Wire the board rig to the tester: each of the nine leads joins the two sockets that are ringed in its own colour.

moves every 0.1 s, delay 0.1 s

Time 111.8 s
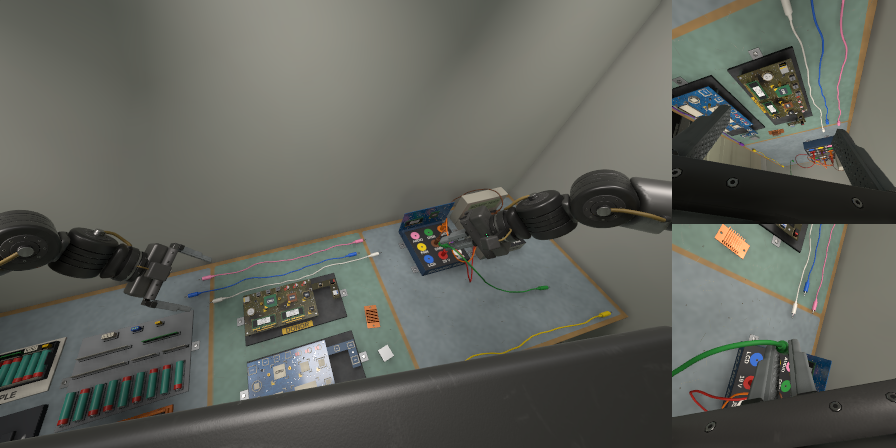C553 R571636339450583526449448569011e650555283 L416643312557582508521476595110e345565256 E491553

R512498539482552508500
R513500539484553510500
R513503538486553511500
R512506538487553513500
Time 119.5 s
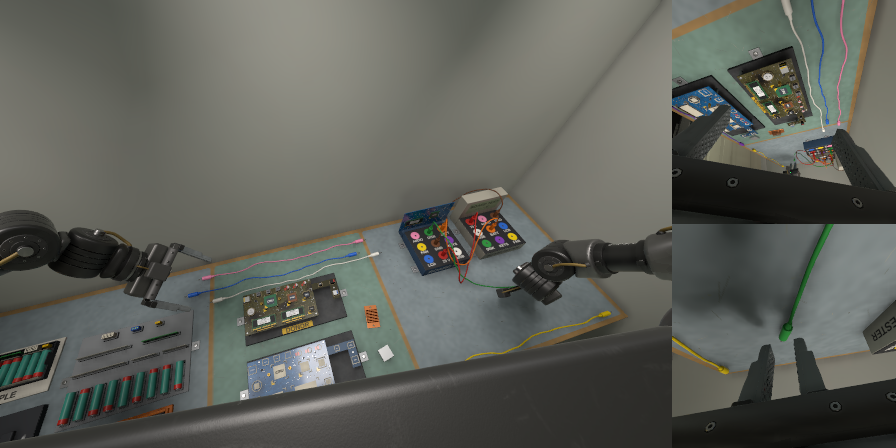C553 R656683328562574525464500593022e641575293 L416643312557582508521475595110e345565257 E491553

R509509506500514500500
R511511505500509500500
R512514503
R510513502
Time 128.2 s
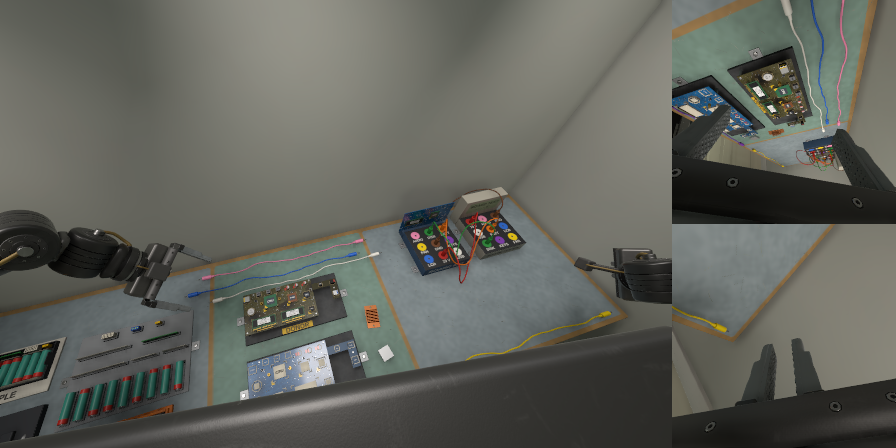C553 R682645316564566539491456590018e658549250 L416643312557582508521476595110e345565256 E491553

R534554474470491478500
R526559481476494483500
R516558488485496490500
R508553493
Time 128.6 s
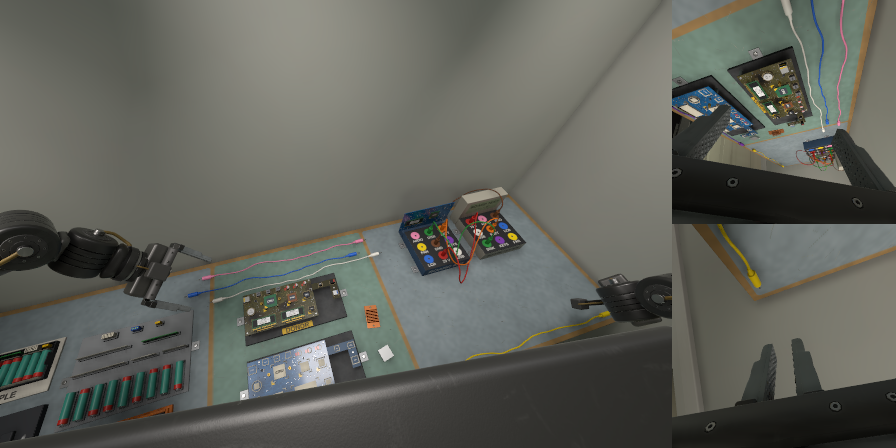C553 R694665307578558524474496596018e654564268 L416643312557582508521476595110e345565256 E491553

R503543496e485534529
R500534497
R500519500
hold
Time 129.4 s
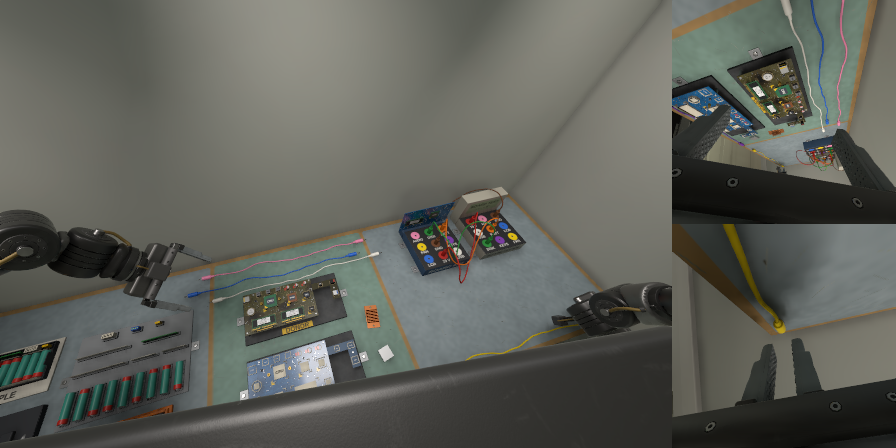C553 R696682306579557522473500596018e649575277 L416643312557582508521476595110e345565256 E491553

R516516503
R515516504
R510514502
R505510501
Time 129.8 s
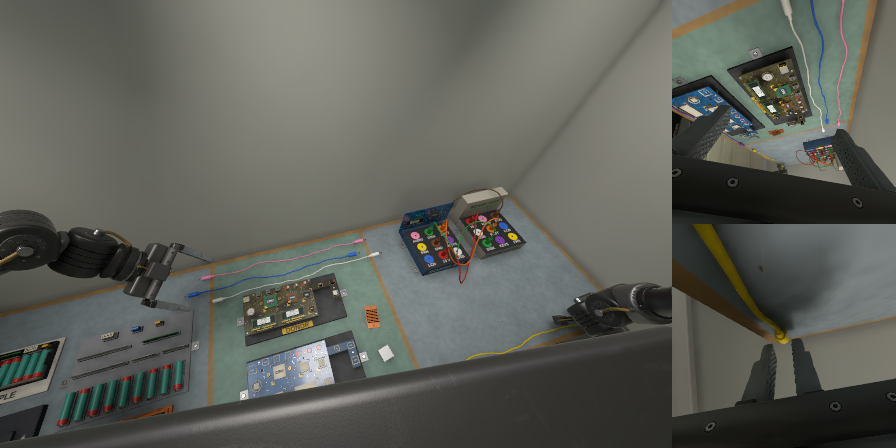C553 R701688307579557521474500597018e645582280 L416643312557582508521476595110e345565256 E491553

R502505500
hold
hold
R500501500500500500482
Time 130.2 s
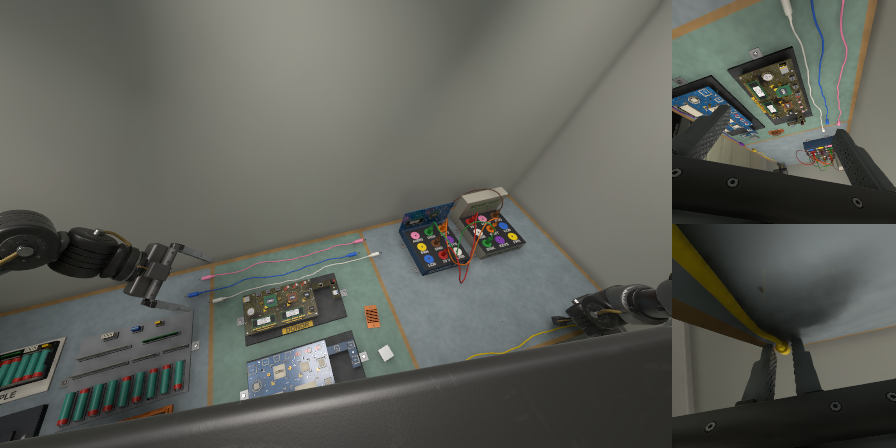C553 R703690307579557521474500597018e645584280 L416643312557582508521476595110e345565256 E491553

hold
hold
hold
hold
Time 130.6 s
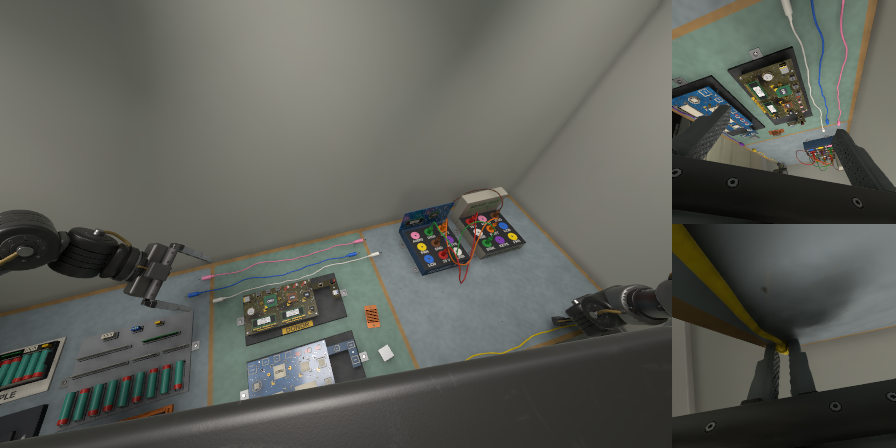C553 R703690307579557521474500597011e645584281 L416643312557582508521475595110e345565256 E491553

hold
R498487505
R497471510
R497454514502501502500
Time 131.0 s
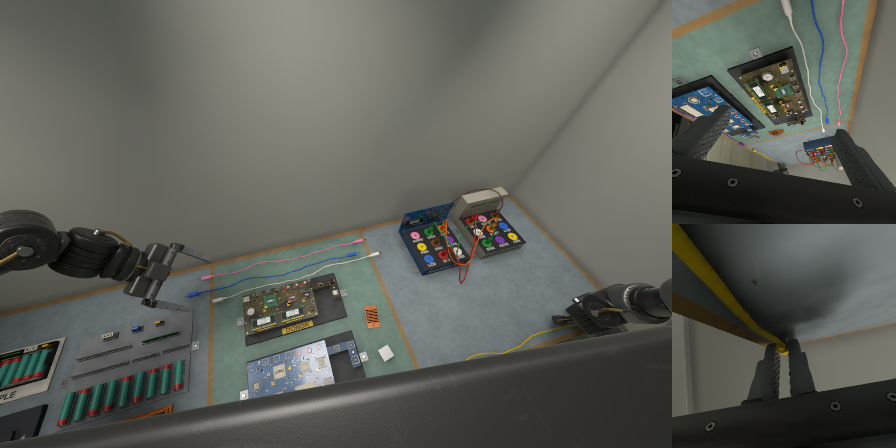C553 R702685308579557521474500597011e647579279 L416643312557582508521476595110e345565256 E491553

R494447517505502504500
R491441521510503507500
R488440525514505511500
R485441530519508516500
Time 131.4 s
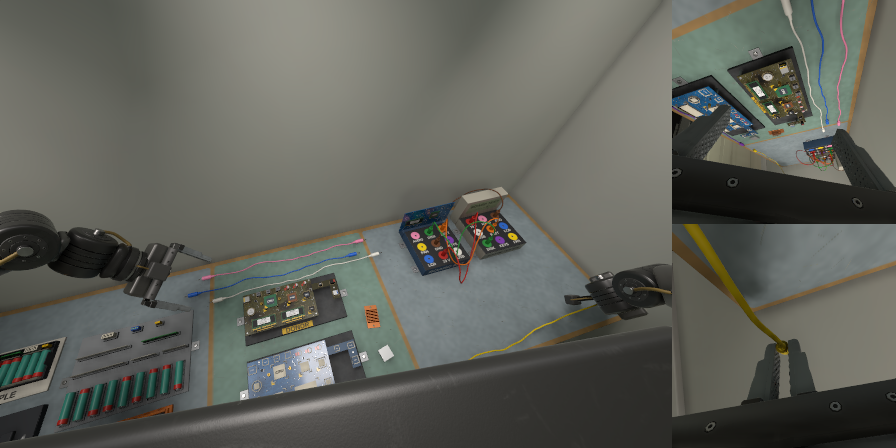C553 R699664316575561524479487597011e654561268 L416643312557582508521476595110e345565256 E491553

R480444536524511520500
R474450541527515526500
R469455545529518531500
R464463549529521535500
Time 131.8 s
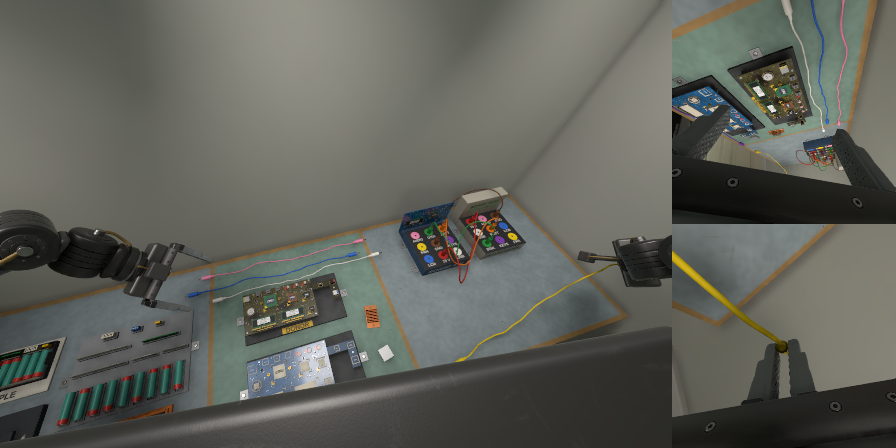C553 R689644331558573535507452588011e657552257 L416643312557582508521476595110e345565256 E491553

R460471552529524539500
R457481554526527543500
R457489554523528545500
R457500553518528547500
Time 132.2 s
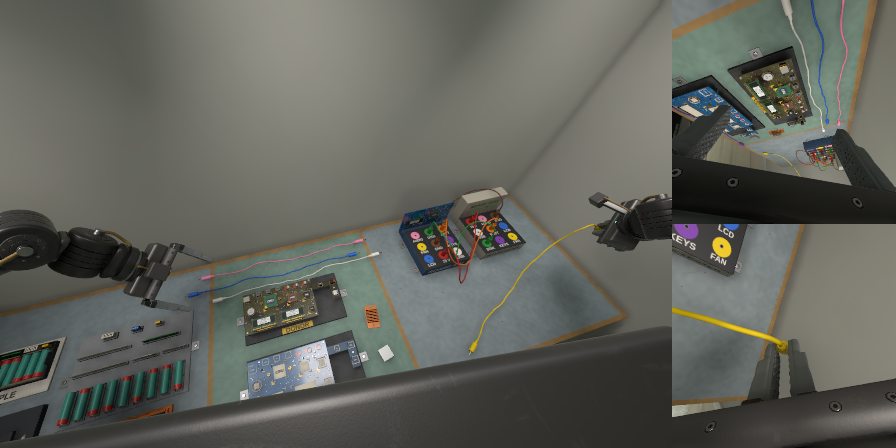C553 R673635351530583548562445556011e656552261 L416643312557582508521476595110e345565256 E491553

R458511550514528547500
R463528543510526544500
R469543534506523538500e488518537
R480555522503515526500e486522536
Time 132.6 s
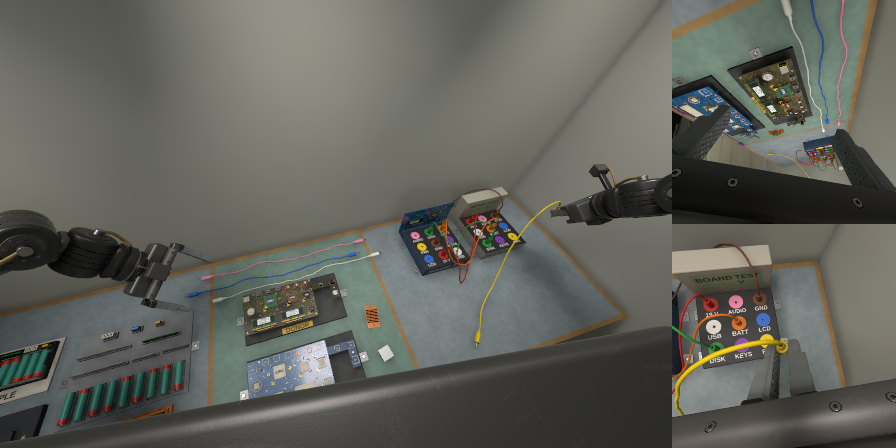C553 R659644369498583556597488521011e653558275 L416643312557582508521476595110e345565256 E491553

R490558512501508514500
R496554504
R499545500
R500536498
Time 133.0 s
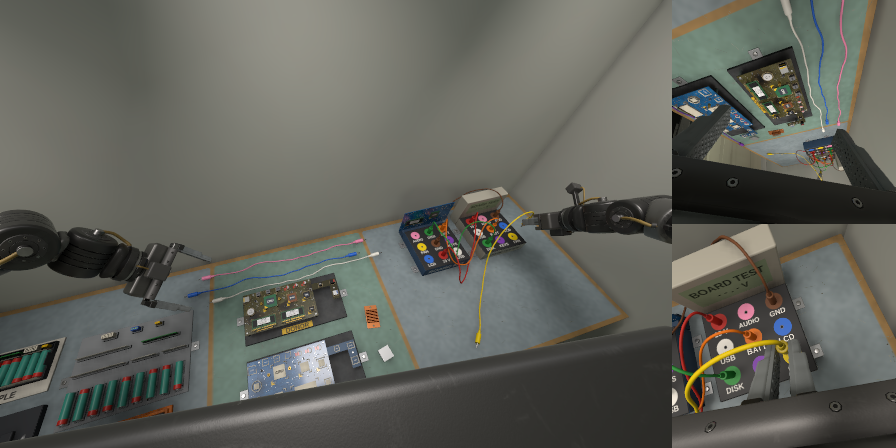C553 R656664372492582556599501514011e647567285 L416643312557582508521476595110e345565256 E491553

R500528498
R500517499
hold
hold
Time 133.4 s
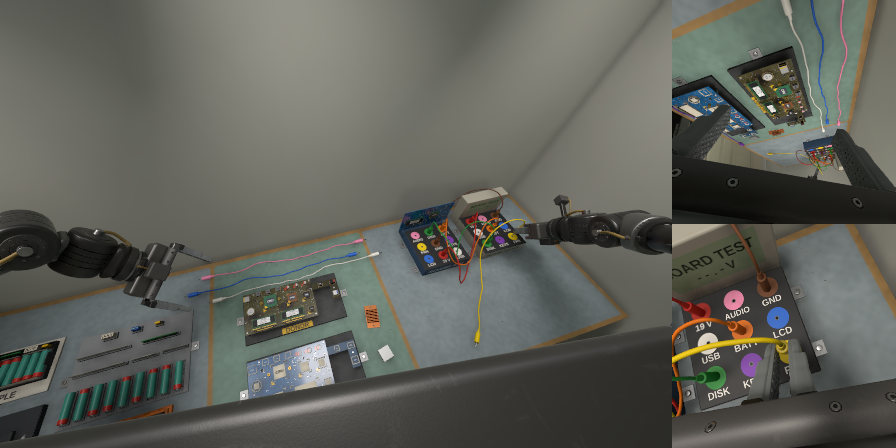C553 R656672372492582557599500514011e645573287 L416643312557582508521476595110e345565256 E491553

hold
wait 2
R501503500
R501505501
R501506501
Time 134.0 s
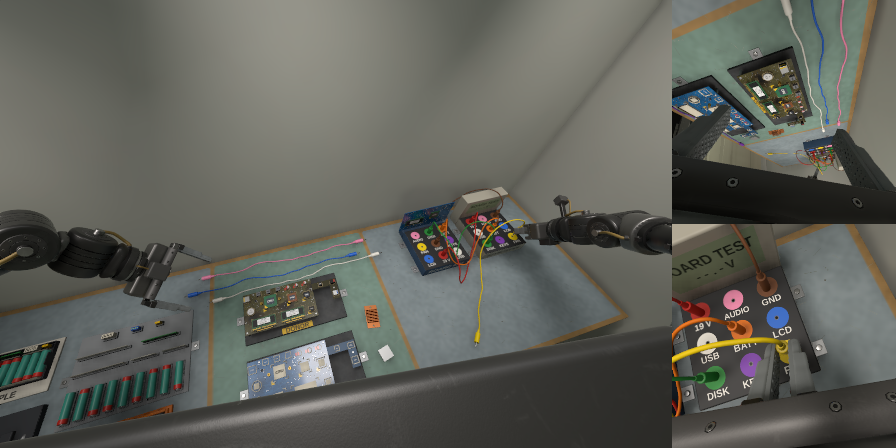C553 R656673372492582557599500514011e644573288 L416643312557582508521476595110e345565256 E491553

R500506500
R500509499
R500513499
R500519499
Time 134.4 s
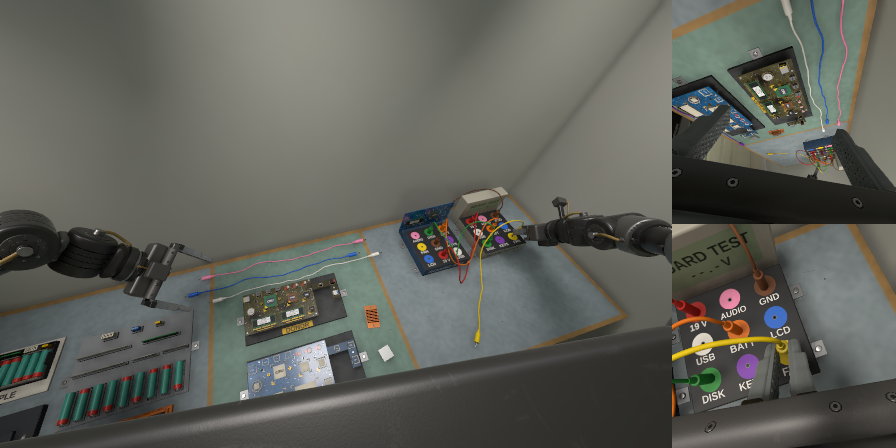C553 R656674373492582557599500514011e644576289 L416643312557582509521475595110e346565257 E491553

R500519501
R500517499
R501517499
R501512499
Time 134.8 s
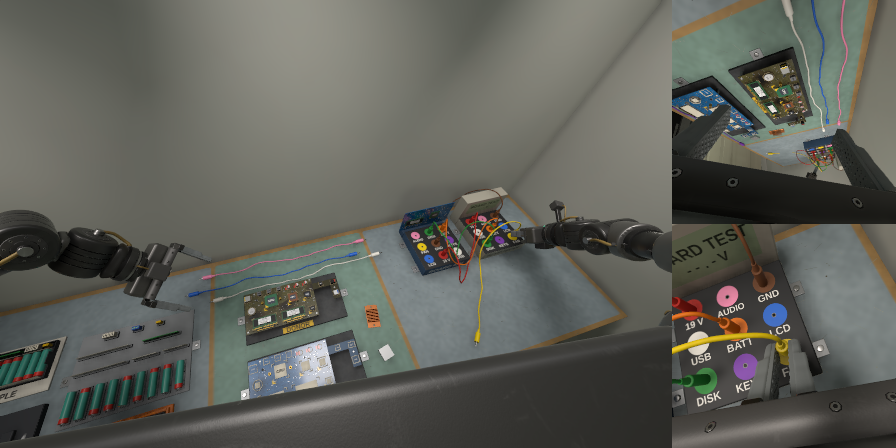C553 R657677373492580559599500514011e643579291 L416643312557582509521475595110e347565257 E491553

R501502500
R501499500
R501498500
hold
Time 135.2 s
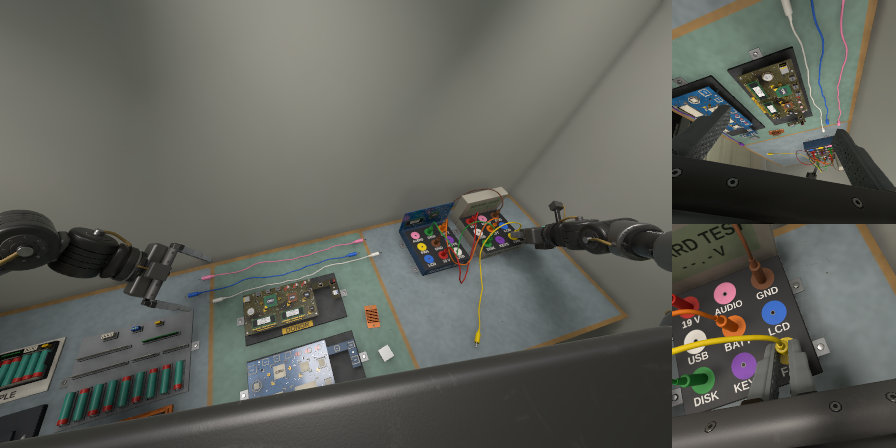C553 R656678372492582557599500514011e643577289 L416643312557582508521476595110e345565256 E491553

hold
hold
hold
R500498500501500500510
R500498500501500500507
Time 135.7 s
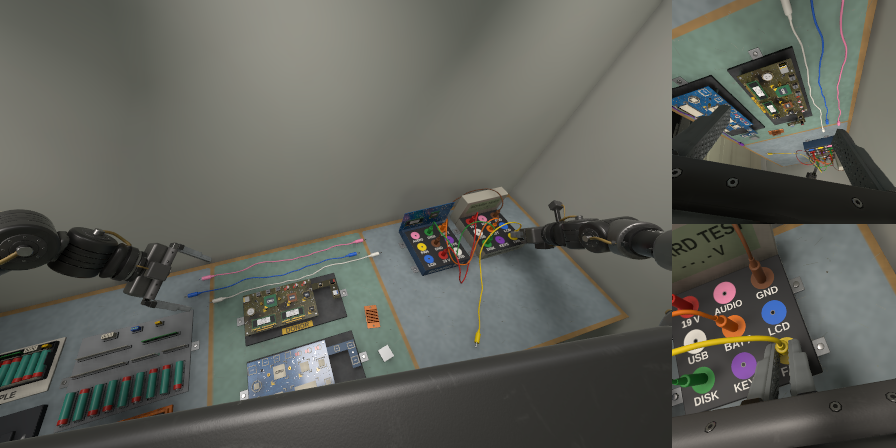C553 R656678372492582557599500514011e642577289 L416643312557582508521476595110e345565256 E491553

hold
R500499499
R500498498
R500495496
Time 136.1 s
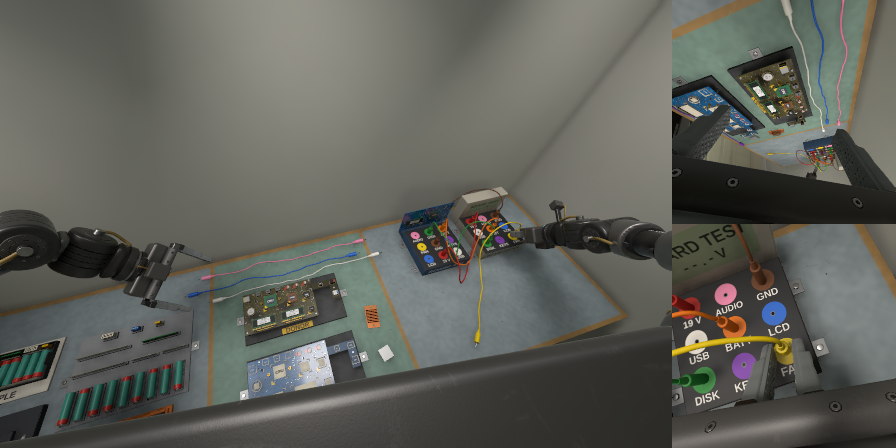C553 R656677372492582557599500514018e643577289 L416643312557582508521476595110e345565256 E491553

R501492494
R502488491
R501477490
R501459491499501500500
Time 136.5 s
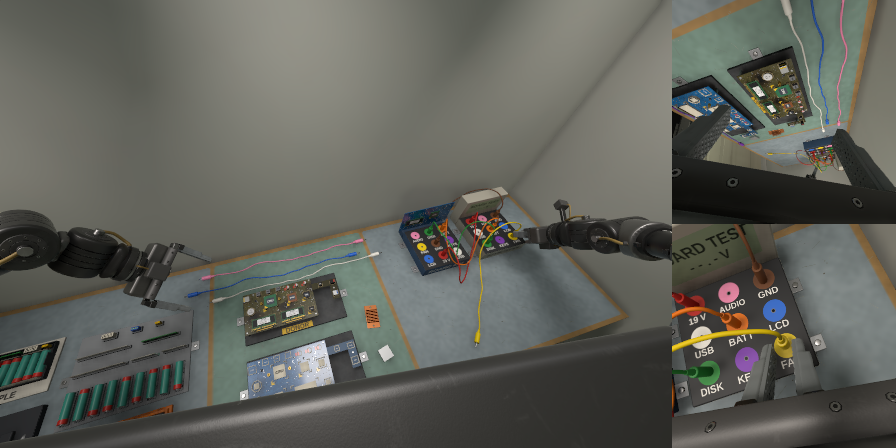C553 R656672369492582557599500514018e646572285 L416643312557582508521476595110e345565256 E491553

R498445489496502502500
R495438485492503506500
R489440478488504509500
R484447472484506512500
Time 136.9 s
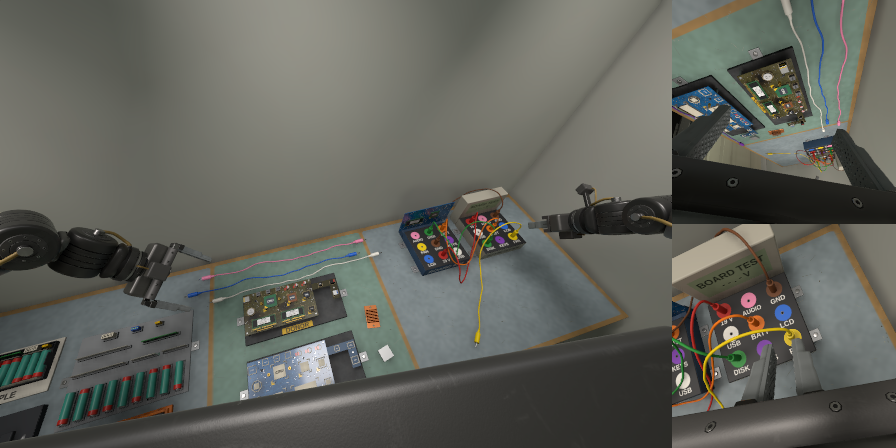C553 R655650364489586550599507510018e653559275 L416643312557582508521476595110e345565256 E491553

R476458464479509514505
R469466455475511515500
R463476447471513515500
R457485440468514515500
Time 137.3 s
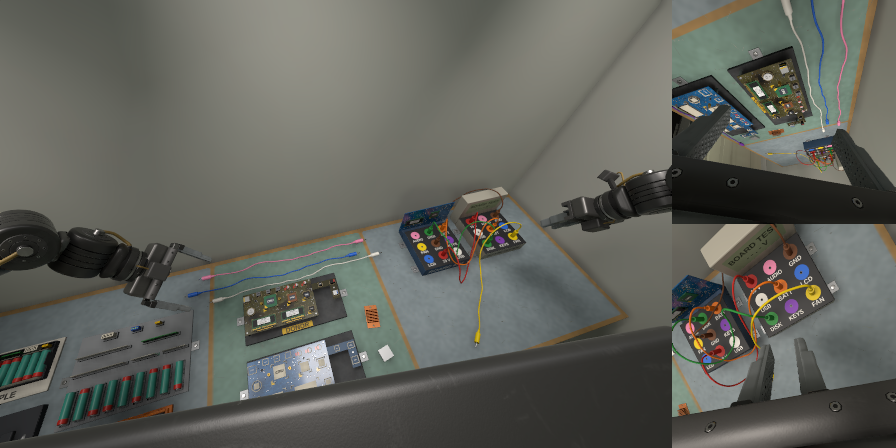C553 R644636347478594526596525491023e654554270 L416643312557582508521476595110e345565256 E491553

R454496437466514513500
R452506435465514511500
R453516436466514508500e497503511
R454524439466513506500e495505515
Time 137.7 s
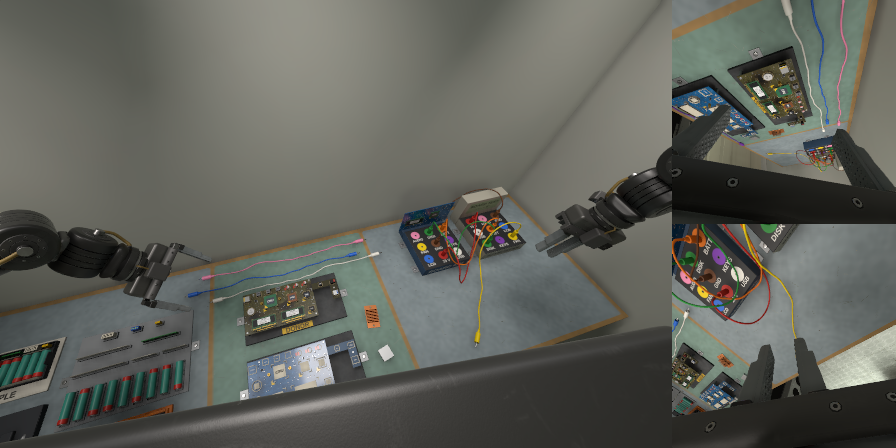C553 R627638323466593490588528461023e654554272 L416643312557582508521476595110e345565256 E491553

R456532443467512504500
R459540448468511502500
R465548456472509501500
R472557465476508500500
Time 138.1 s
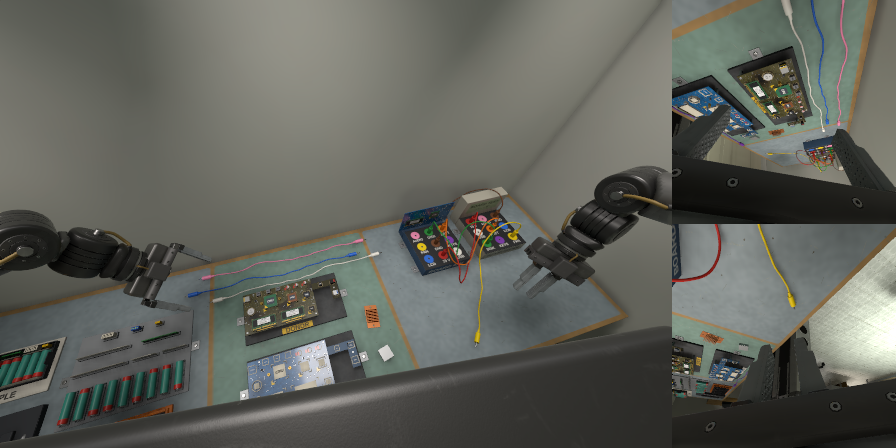C553 R611652304459582459580511441023e650560282 L416643312557582508521476595110e345565256 E491553

R480562474482505499500
R488561484490503499500
R494553492
R498543496
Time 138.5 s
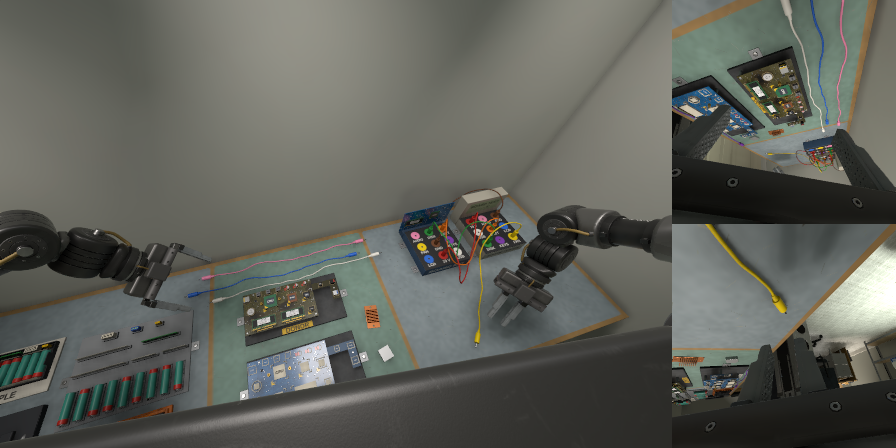C553 R605675296457574448577499436023e641574292 L416643312557582508521476595110e345565256 E491553

R499529499
R500514500
hold
hold
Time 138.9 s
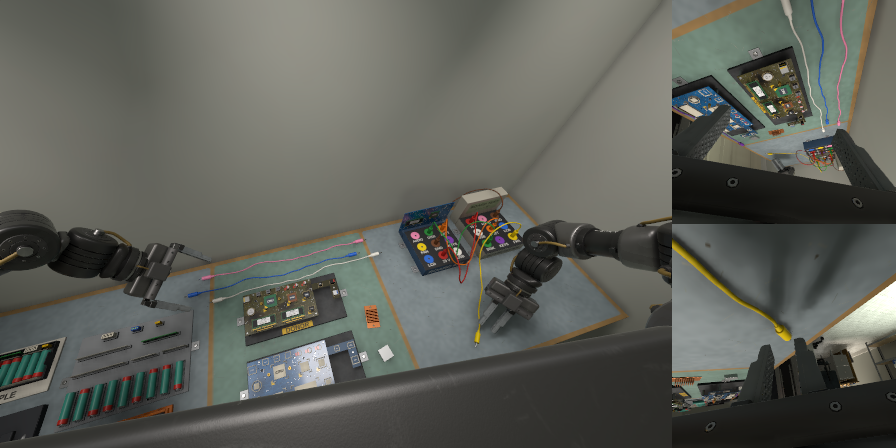C553 R605682296457574449577500436023e639579294 L416643312557582508521476595110e345565256 E491553

hold
R496506494
R491512488
R489516485
R490515487
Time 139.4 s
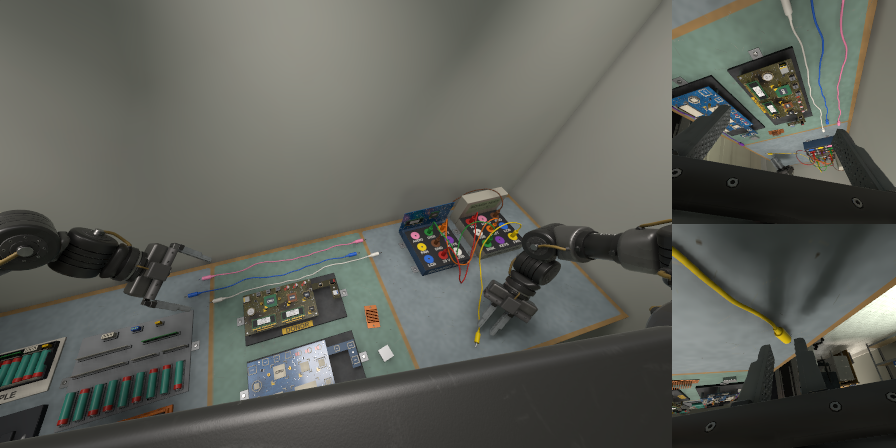C553 R603685293457574449577500436023e639582293 L416643312557582508521476595110e345565256 E491553

R493513491
R496510495
R499506498
hold
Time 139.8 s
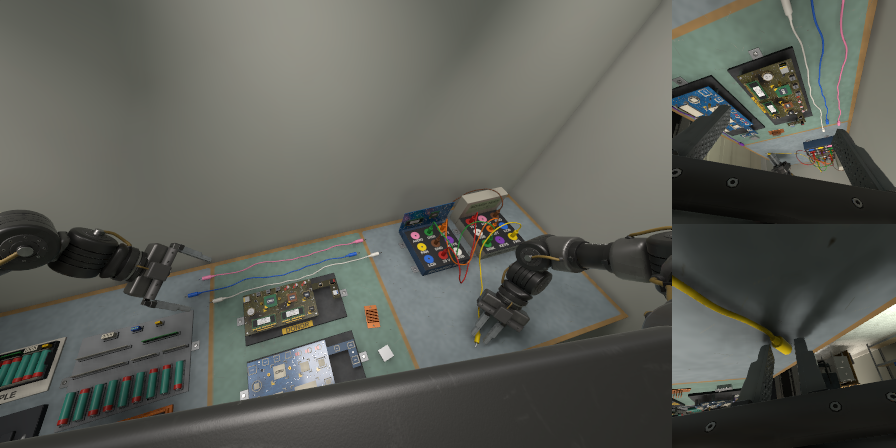C553 R600690290457574449577500436023e638584293 L416643312557582508521476595110e345565256 E491553

hold
R500500500500500500476
hold
hold
hold
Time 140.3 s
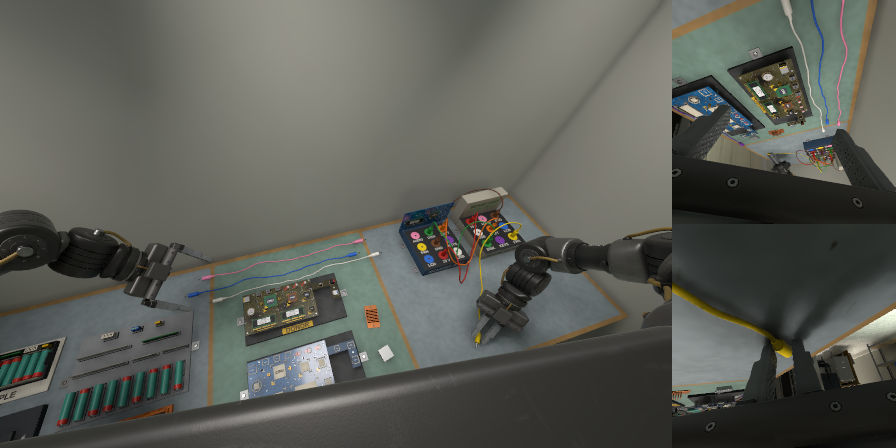C553 R600690290457574449577500436012e638584293 L416643312557582508521476595110e345565256 E491553

hold
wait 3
R500486502e505488499
R499470504501500500500e512477496
R498453507503500501500
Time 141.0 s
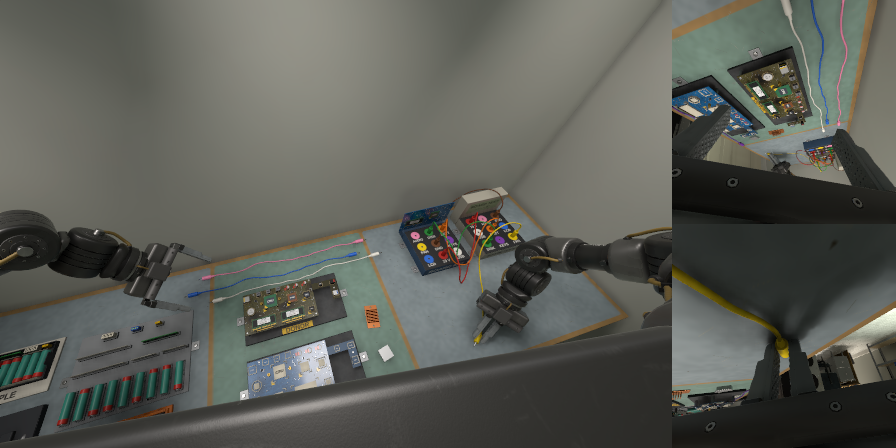C553 R600687290457574449577500436012e640580292 L416643312557582508521476595110e345565256 E491553

R496444509505499501500
R495438515511498502500
R493437520516496502500
R490439528523495502500
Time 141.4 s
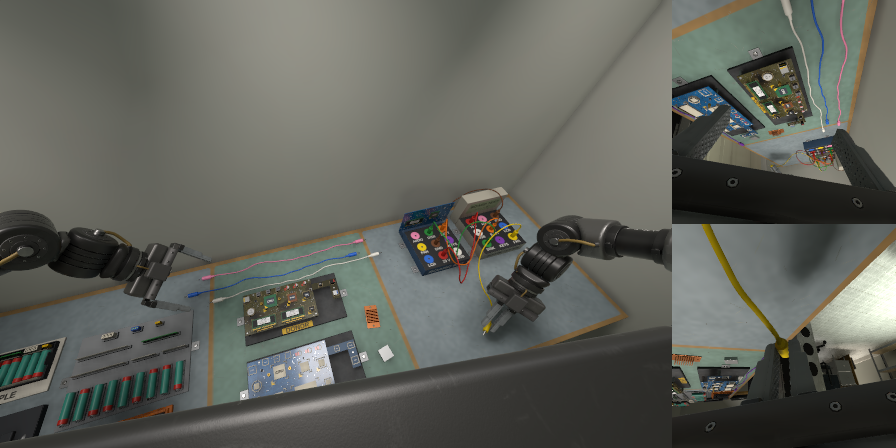C553 R599666295457579456578508437012e649566283 L416643312557582508521476595110e345565256 E491553

R486443535528493501500
R484452541531492500500
R482461546533490499500
R481470549533490497500
